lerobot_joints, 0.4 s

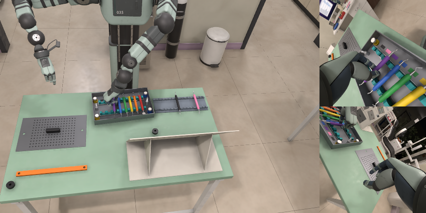R joints 158 102 25 120 60 11 -90, 414 -369 140, 0 0 -100, 94 33 0, 13, tips 12 21 104, 12 58 106, 5 37 62, -8 33 55. L joints 97 -9 47 67 25 -22 -84, 490 -91 43, -2 24 -97, -9 97 24, 0, tips 12 -31 105, 13 -49 106, 5 -38 55, -9 -35 49. Torso joints 833. Base. Camera 1339 -84 1048, -62 17 -77, 14 98 11
{"right_j1.pos": 157.6, "right_j2.pos": 102.2, "right_j3.pos": 25.4, "right_j4.pos": 120.2, "right_j5.pos": 60.1, "right_j6.pos": 10.5, "right_j7.pos": -90.2, "right_grip.pos": 16, "right_thumb_x.pos": 12.4, "right_thumb_y.pos": 21.3, "right_thumb_z.pos": 104.4, "right_index_x.pos": 12.4, "right_index_y.pos": 57.8, "right_index_z.pos": 105.7, "right_middle_x.pos": 5.2, "right_middle_y.pos": 36.6, "right_middle_z.pos": 62.4, "right_ring_x.pos": -8.2, "right_ring_y.pos": 33.5, "right_ring_z.pos": 55.4, "left_j1.pos": 96.9, "left_j2.pos": -9.2, "left_j3.pos": 46.5, "left_j4.pos": 66.7, "left_j5.pos": 25.2, "left_j6.pos": -21.6, "left_j7.pos": -83.8, "left_grip.pos": 0, "left_thumb_x.pos": 12.3, "left_thumb_y.pos": -30.9, "left_thumb_z.pos": 104.8, "left_index_x.pos": 13.1, "left_index_y.pos": -49.0, "left_index_z.pos": 106.2, "left_middle_x.pos": 5.4, "left_middle_y.pos": -37.7, "left_middle_z.pos": 54.6, "left_ring_x.pos": -8.9, "left_ring_y.pos": -35.1, "left_ring_z.pos": 48.6, "t1.pos": 832.8, "forward.pos": 0.0, "left.pos": 0.0, "turn_left.pos": 0.0}

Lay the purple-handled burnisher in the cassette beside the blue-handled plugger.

{"right_j1.pos": 157.6, "right_j2.pos": 102.2, "right_j3.pos": 25.4, "right_j4.pos": 120.2, "right_j5.pos": 60.2, "right_j6.pos": 10.5, "right_j7.pos": -90.2, "right_grip.pos": 16, "right_thumb_x.pos": 12.3, "right_thumb_y.pos": 21.4, "right_thumb_z.pos": 104.4, "right_index_x.pos": 12.6, "right_index_y.pos": 57.7, "right_index_z.pos": 105.8, "right_middle_x.pos": 5.1, "right_middle_y.pos": 36.7, "right_middle_z.pos": 62.6, "right_ring_x.pos": -8.1, "right_ring_y.pos": 33.5, "right_ring_z.pos": 54.7, "left_j1.pos": 95.8, "left_j2.pos": -9.3, "left_j3.pos": 46.2, "left_j4.pos": 66.0, "left_j5.pos": 25.2, "left_j6.pos": -20.8, "left_j7.pos": -83.0, "left_grip.pos": 0, "left_thumb_x.pos": 13.4, "left_thumb_y.pos": -40.8, "left_thumb_z.pos": 101.9, "left_index_x.pos": 14.3, "left_index_y.pos": -39.0, "left_index_z.pos": 103.2, "left_middle_x.pos": 5.4, "left_middle_y.pos": -37.8, "left_middle_z.pos": 54.6, "left_ring_x.pos": -8.9, "left_ring_y.pos": -35.1, "left_ring_z.pos": 48.6, "t1.pos": 832.8, "forward.pos": 0.0, "left.pos": 0.0, "turn_left.pos": 0.0}
